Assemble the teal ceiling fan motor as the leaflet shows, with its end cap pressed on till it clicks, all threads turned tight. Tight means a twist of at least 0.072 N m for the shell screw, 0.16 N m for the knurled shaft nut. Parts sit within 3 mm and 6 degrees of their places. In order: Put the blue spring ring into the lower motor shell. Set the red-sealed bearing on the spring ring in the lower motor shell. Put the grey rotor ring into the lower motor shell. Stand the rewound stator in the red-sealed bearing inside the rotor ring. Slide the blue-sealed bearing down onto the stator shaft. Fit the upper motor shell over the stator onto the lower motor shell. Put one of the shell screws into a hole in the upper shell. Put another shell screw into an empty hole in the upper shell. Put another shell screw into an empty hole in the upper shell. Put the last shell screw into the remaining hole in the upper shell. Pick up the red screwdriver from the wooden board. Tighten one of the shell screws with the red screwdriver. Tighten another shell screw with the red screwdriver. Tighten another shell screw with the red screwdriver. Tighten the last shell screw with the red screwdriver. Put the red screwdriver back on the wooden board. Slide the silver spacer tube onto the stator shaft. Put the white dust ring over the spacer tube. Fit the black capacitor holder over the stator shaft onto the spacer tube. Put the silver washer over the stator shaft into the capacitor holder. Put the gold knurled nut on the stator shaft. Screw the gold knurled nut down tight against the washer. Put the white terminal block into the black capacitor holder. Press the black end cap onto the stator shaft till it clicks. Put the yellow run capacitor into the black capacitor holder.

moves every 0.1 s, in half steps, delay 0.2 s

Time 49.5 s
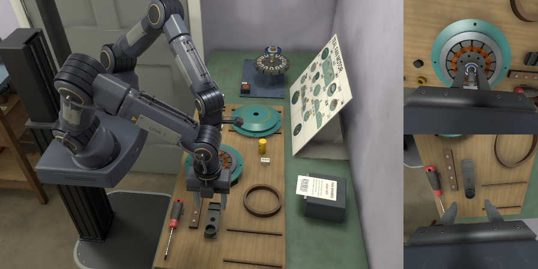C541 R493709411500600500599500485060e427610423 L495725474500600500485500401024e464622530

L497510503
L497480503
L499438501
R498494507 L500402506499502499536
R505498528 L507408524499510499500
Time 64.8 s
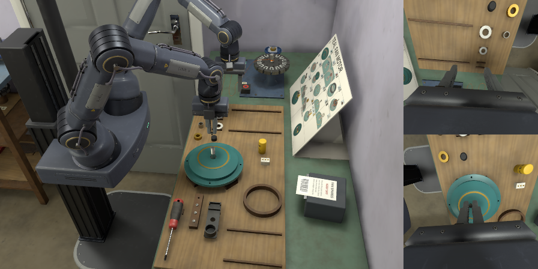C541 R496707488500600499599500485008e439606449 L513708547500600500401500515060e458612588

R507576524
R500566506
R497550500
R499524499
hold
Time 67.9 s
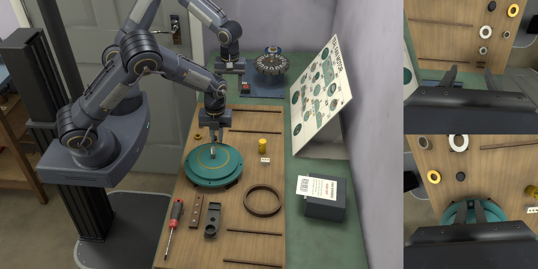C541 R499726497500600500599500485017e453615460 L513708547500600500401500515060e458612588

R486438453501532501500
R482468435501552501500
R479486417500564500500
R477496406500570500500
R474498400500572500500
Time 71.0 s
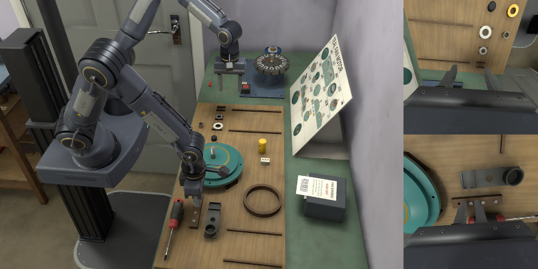C541 R482732433500600500485500401017e437609437 L513708547500600500401500515060e458612588

R497514500
R497516500
R497516500
hold
hold
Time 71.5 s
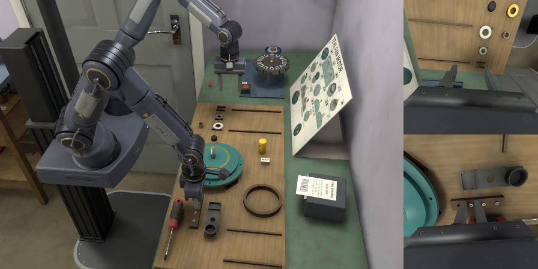C541 R482734433500600500485500401017e439610437 L513708547500600500401500515060e458612588

hold
R499498501500500500483
hold
hold
hold
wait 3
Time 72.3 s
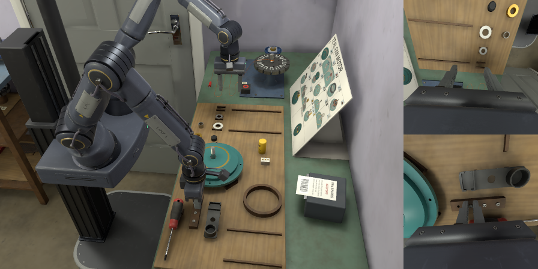C541 R482735433500600500485500401008e440611437 L513708547500600500401500515060e458612588

hold
R499472501
R503442506
R519422523
R539422540
R559442562
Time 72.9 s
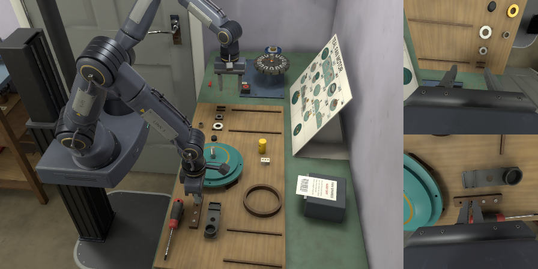C541 R483728434500600500485500401008e436608437 L513708547500600500401500515060e458612588

R572468578
R579484585
R577488584
R577488584500500500500
R576492582
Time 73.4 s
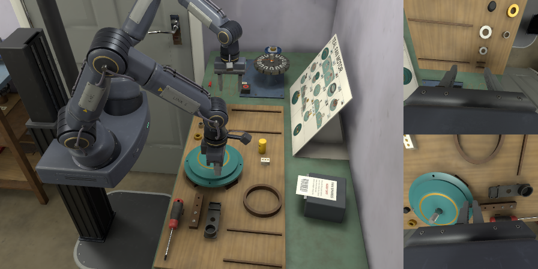C541 R501717452500600500485500401008e439607446 L514708547500600500401500515060e458612588

R568514571
R554538556
R532550533
R511546512
R499528499
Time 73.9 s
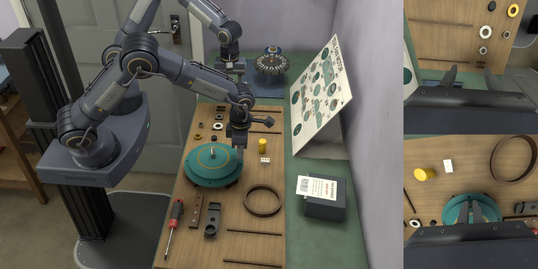C541 R518721470499600500485500401008e454616458 L513708547500600500401500515060e458612588

hold
hold
hold
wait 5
R497504497
R496508496
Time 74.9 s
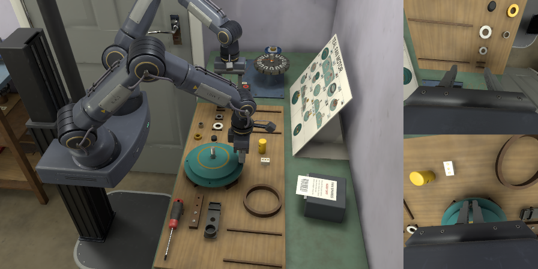C541 R519726470500600500485500401008e457620459 L513708547500600500401500515060e458612588

R496510496
R497510497
R499510499
R497510500
R497506500
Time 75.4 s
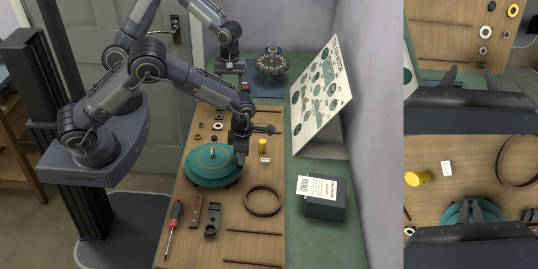C541 R519728470500600500485500401008e458621459 L513708547500600500401500515060e458612588

R499502499
hold
hold
R497500500500500500509
hold
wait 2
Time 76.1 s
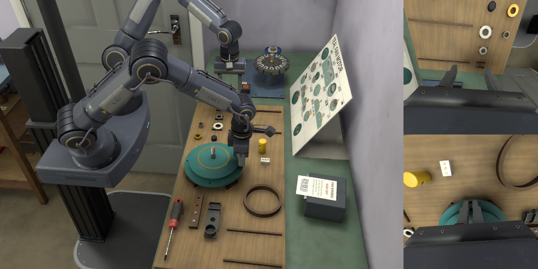C541 R519729470500600500485500401008e458621459 L513708547500600500401500515060e458612588

hold
hold
R499484499
R499460499
R489440488
R471430470
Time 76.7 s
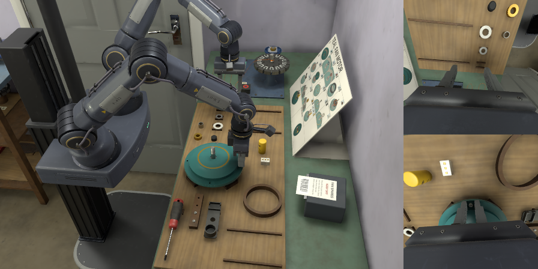C541 R519728470500600500485500401016e458621459 L513708547500600500401500515060e458612588

R453446448
R436476431
R430506423
R430516421
R428518419
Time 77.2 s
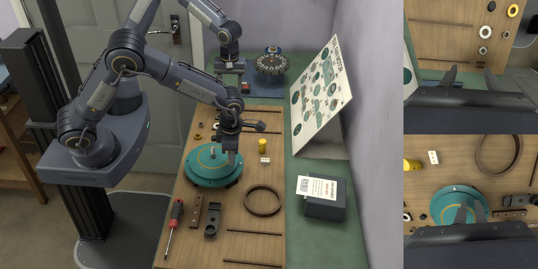C541 R508716458500600500485500401016e447611452 L513708547500600500401500515060e458612588

R425518419
R428518422499500499500
R428518419
R432522426
R442530436
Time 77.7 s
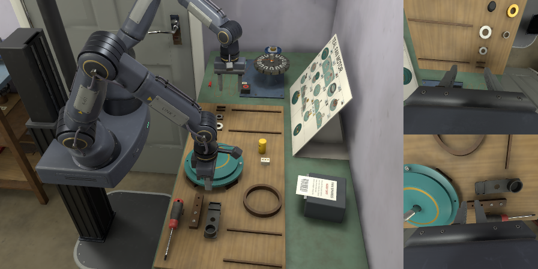C541 R490721437500600500485500401016e436606441 L513708547500600500401500515060e458612588

R457538452
R478542477
R493532496
R497516500
hold
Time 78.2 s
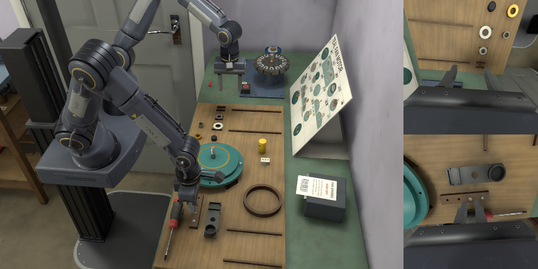C541 R479730425500600500485500401016e433607434 L513708547500600500401500515060e458612588

hold
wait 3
R500500503
hold
hold
hold
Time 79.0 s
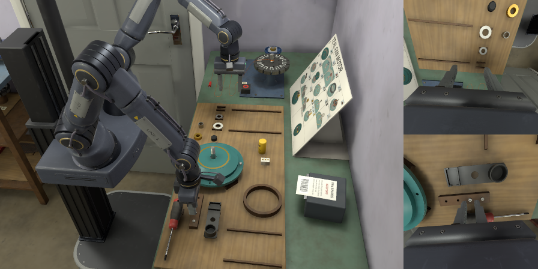C541 R479732425500600500485500401016e434608434 L513708547500600500401500515060e458612588

R497506500
R497514500
R497518500
R499516501
hold
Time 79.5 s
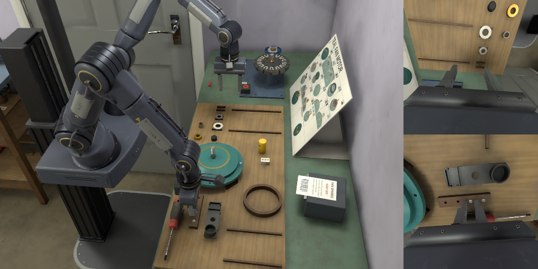C541 R479734425500600500485500401016e436609434 L513708547500600500401500515060e458612588

hold
hold
R497498500500500500483
hold
hold
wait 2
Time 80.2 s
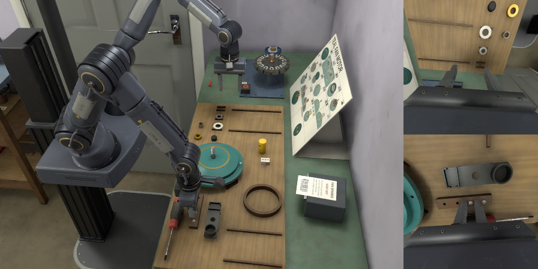C541 R479735426500600500485500401016e437610433 L513708547500600500401500515060e458612588

hold
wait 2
R500472500
R498442504
R495418524
R490414551
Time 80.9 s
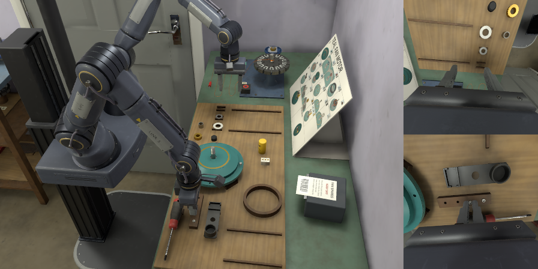C541 R479732425500600500485500401008e436609434 L513708547500600500401500515060e458612588

R485438583
R481470604
R480490613
R480496616
R479498617
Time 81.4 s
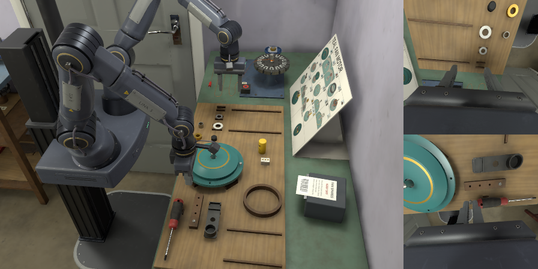C541 R476717444500600499485499401008e423601440 L513708547500600500401500515060e458612588

R479500614
R482514603
R484530587
R490542551503502500500
R495542521
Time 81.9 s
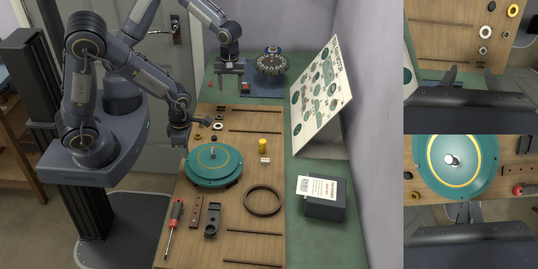C541 R472719473500600499485499401008e426599452 L513708547500600500401500515060e458612588

R497528503
hold
hold
hold
R499504499
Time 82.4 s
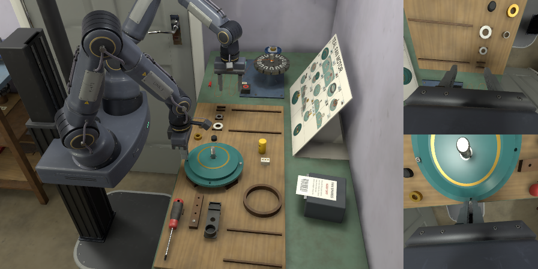C541 R471726477500600500484500401008e433601458 L513708547500600500401500515060e458612588

R499508499
R499512499
R499510499
R499510499
R499510499
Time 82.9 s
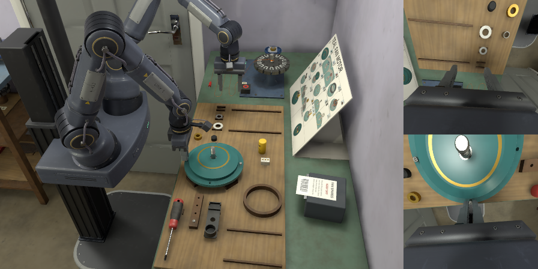C541 R471728477500600500484500401008e434602458 L513708547500600500401500515060e458612588

hold
hold
hold
R499500499500500500510
R500500500500500500509
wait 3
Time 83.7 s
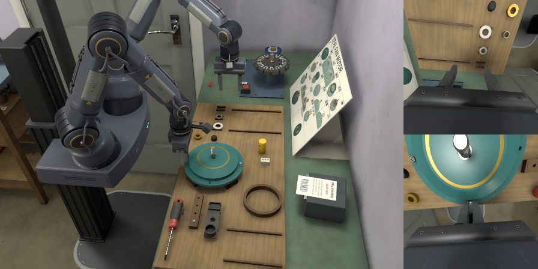C541 R471729477500600500484500401008e436603459 L513708547500600500401500515060e458612588

hold
R496484498
R496458498
R499444487500490500500
R504448469500476500500
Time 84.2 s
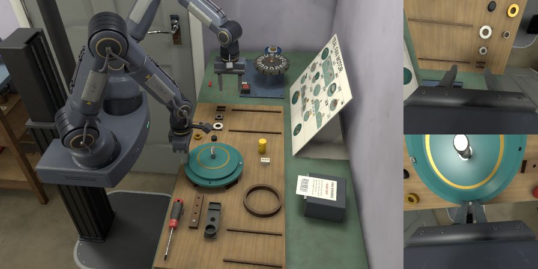C541 R471729477500600500484500401017e435603458 L513708547500600500401500515060e458612588

R507466444500458500500
R509490422500442500500
R511506410499434499500
R509510405499430499500
R511508404499428499500
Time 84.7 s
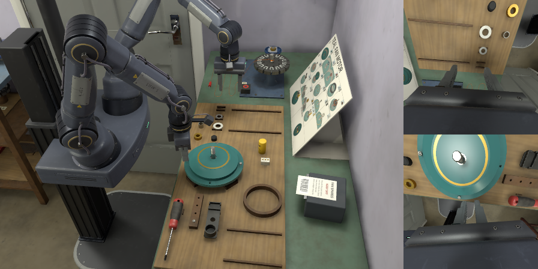C541 R473719467500600501512501401017e426600447 L513708547500600500401500515060e458612588

R511508404499428501500
R511510407499430501500
R511510407499428499500
R511510407499428499500
R512508405499428499500
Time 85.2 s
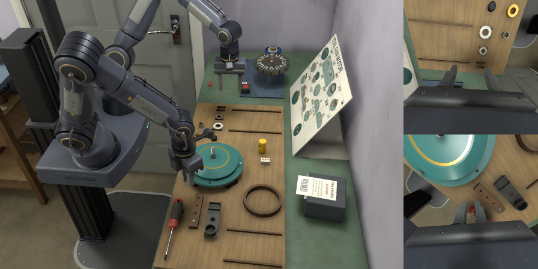C541 R476721442500600500569500428017e425604434 L513708547500600500401500515060e458612588

R510512418500436500500
R507520435500446500500
R504530458499464499500
R500540480499484499500
R499534493
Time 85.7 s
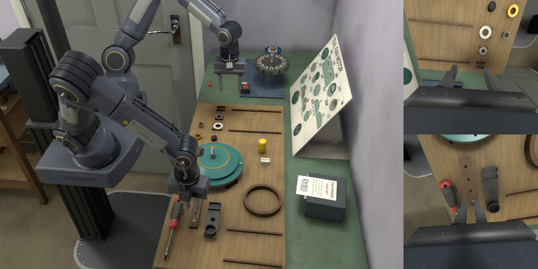C541 R478725419500600501598500478017e425609423 L513708547500600500401500515060e458612588

R499516499
hold
R499498501
hold
R499504501
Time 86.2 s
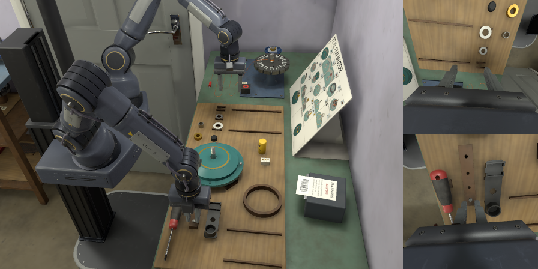C541 R479732417500600500599500485017e428613421 L513708547500600500401500515060e458612588

R499512501
R497516500
R497516500
R497512500
hold
hold
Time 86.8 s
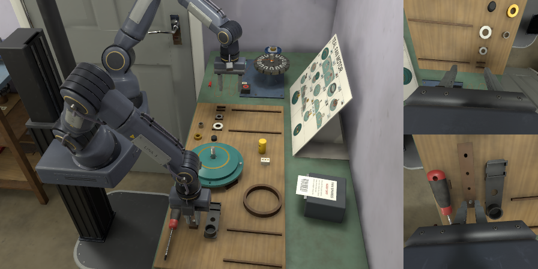C541 R479735417500600500599500485017e430614420 L513708547500600500401500515060e458612588

R499498501500500500483
hold
hold
R500498500
hold
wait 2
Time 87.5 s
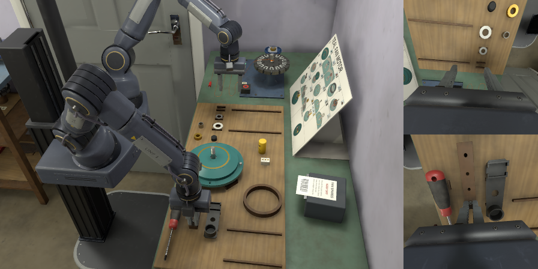C541 R479736417500600500599500485008e431614420 L513708547500600500401500515060e458612588

hold
R499476501
R498454504
R505438523
R514438547
R525458570
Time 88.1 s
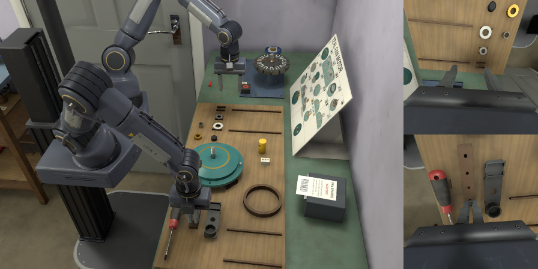C541 R479731417500600500599500485007e428612421 L513708547500600500401500515060e458612588

R531478587
R532490591
R535492594500498500500
R531498584e539504538
R524506571
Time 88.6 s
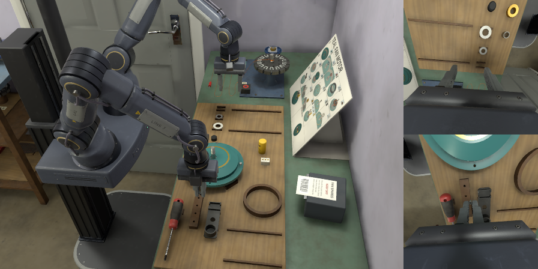C541 R486722435500600500599500485007e429609428 L513708547500600500401500515060e458612588

R513518546
R505528520
R501522504
hold
hold
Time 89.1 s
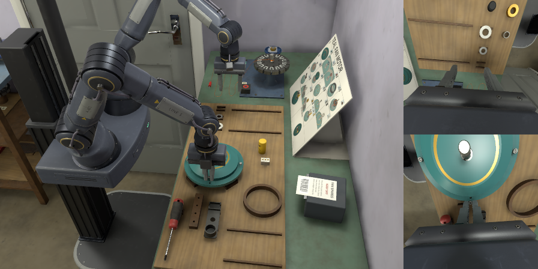C541 R491725450500600500599500486007e438611435 L513708547500600500401500515060e458612588

R497498500
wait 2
R497502500
R496508498
R497512497
R499512499
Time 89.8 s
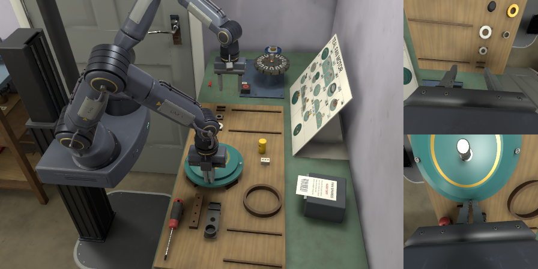C541 R491727450500600500599500485007e439611435 L513708547500600500401500515060e458612588

R499510501
R499508501
hold
hold
R497500500500500500510
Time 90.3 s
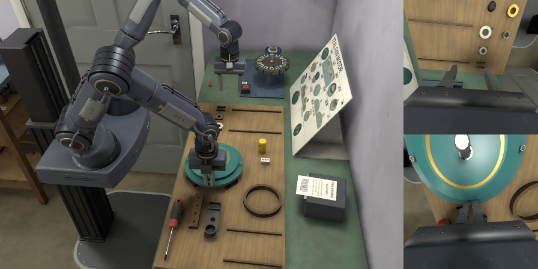C541 R491730450500600500599500485007e441612435 L513708547500600500401500515060e458612588

R497500500500500500509
hold
hold
R500496500
R500474500
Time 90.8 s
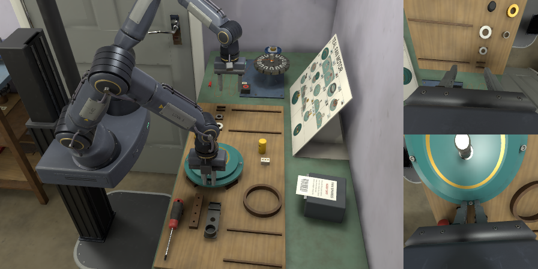C541 R491730450500600500599500485016e441613435 L513708547500600500401500515060e458612588

R496450496500500500533
R477446475
R456462451
R441488429
R434508419
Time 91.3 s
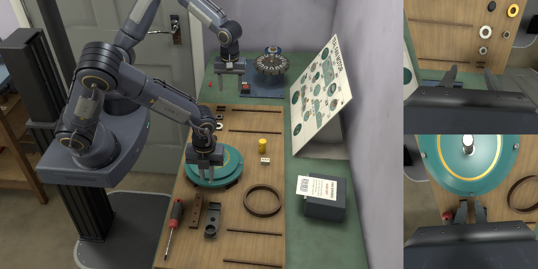C541 R489721446500600500599500485022e435609434 L513708547500600500401500515060e458612588

R430518415
R430520418
R434518422
R444516432
R456518448
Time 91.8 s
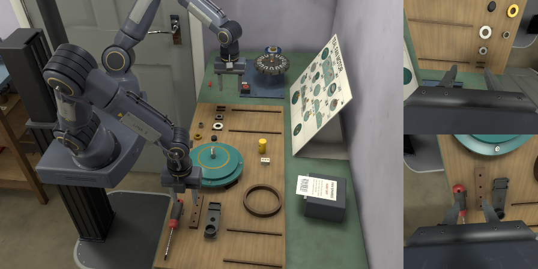C541 R472724426500600500599500485049e421606427 L513708547500600500401500515060e458612588

R472518468
R485512484
hold
hold
hold
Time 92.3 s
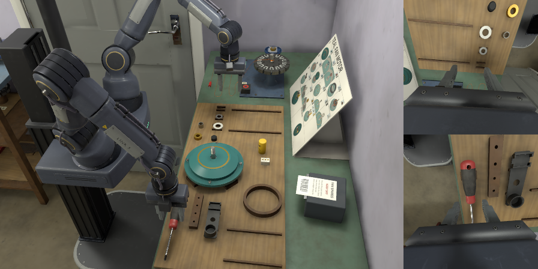C541 R463728416500600500599500485049e417606423 L513708547500600500401500515060e458612588

R499522501499502499500 L489492477494500500495
R499544501 L480484450490500501500
R497550503501502499500 L469476422483500502500
R499538501501502499460 L463472406480500502500
R499520501500500500460 L457470397479500504500e503498492
R499506501500500500460 L457470397479500504500
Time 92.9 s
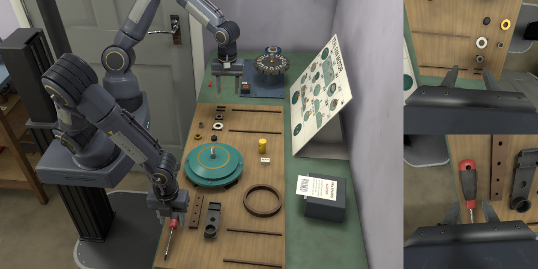C541 R463735416500600500599500484049e422609421 L510705537499600494401500515055e457611587

L460470400476500504500
R499498501500500500463 L460468397476500504500
L459468396476500504500
L459468396477500502500
L458468399477500502500
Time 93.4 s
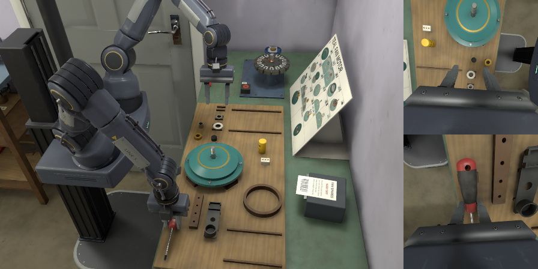C541 R463738416500600500599500484026e424611420 L499697510496596474401500515055e458610583

L458468399477500502500
L458468399477500502500
R499494501 L458468399476502504500
R499474501 L460466397476502504500
R500450503 L460466400477500502500
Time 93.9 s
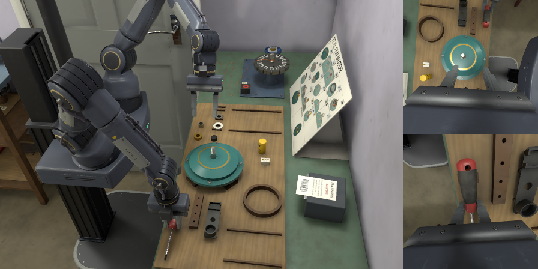C541 R463738416500600500599500484026e425611420 L489689483493589456401500515055e460610576

R503426509501500499500 L461468407480500502500
R507412516510500499500 L464470416480500502500
R512420530530500496500 L472476433483500502500
R517434544551500493500 L480484453489500503500
R524440551562500490500 L491490476493500501500
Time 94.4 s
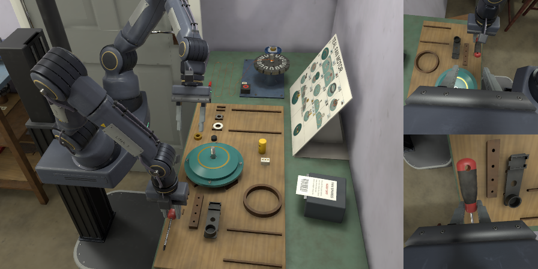C541 R464724417501600503599500484026e414605424 L479681458490579440401500516055e464612565

R528436556567500489500
R527438554562500490500 L497498503
R523444550555500491500
R516454537543500492500
R512466527531500495500
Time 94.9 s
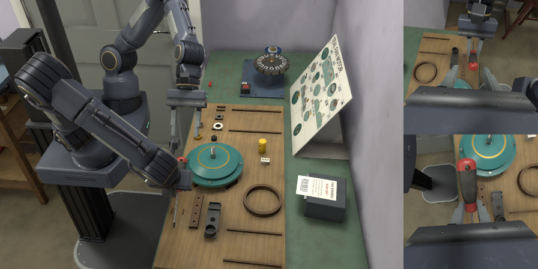C541 R471707430508586551599500484026e409606419 L476679451489575435401499516055e465613562

R507480516517500498500
hold
hold
hold
hold
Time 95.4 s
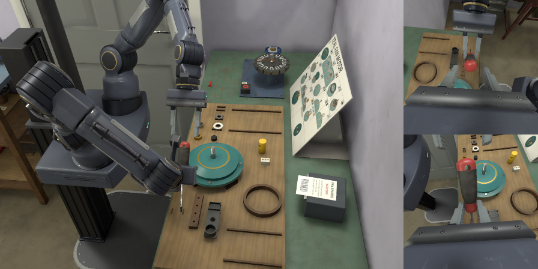C541 R474700435511571570599500484026e410609416 L476679451489575435401500516055e465613562

hold
R496500504 L498498504
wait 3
L496518487
L494538470
L490554457
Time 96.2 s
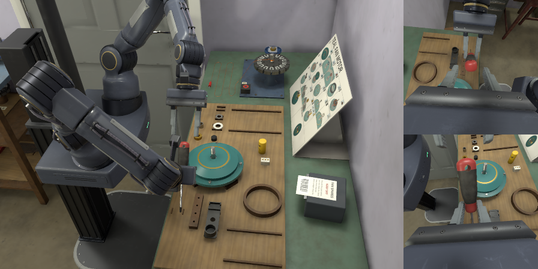C541 R474701436511571570599500484026e410609416 L476679451489575435401500516055e465613563

L491554456
L492546463
L494532473
L495516489
L496504498
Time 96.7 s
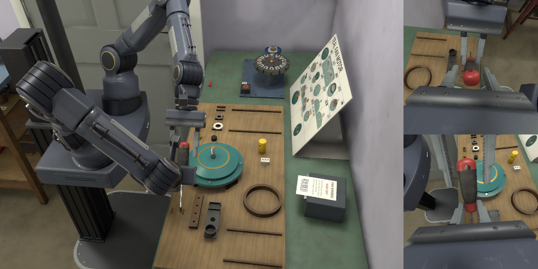C541 R474701435511571570599500484026e410609416 L475691441489575435401499516055e469618551

hold
L499498501500500500460
L500498503500500500460
L500498503500500500460
L497498503500500500460
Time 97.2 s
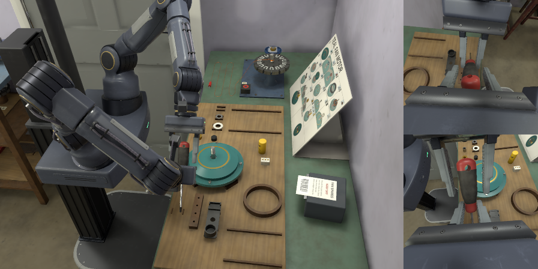C541 R474701436511571570599500484026e410609416 L474694439489575435401499516055e469619549

L499498501499500499466
hold
R497498503500500500524
L499498501500500500500
hold
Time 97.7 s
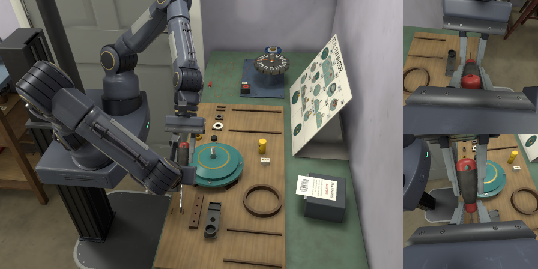C541 R474701435512571570599500484026e410609416 L474694439489575435401500516033e469619549

hold
hold
hold
R500496500
R497484489
R495470474
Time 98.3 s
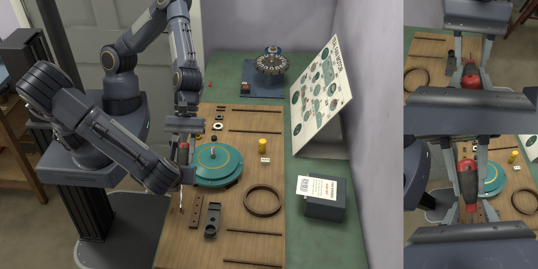C541 R473701436511571570599500484050e410609416 L474694439489575435401500516033e469619549

R491458462
R491454459
R494470473
hold
hold
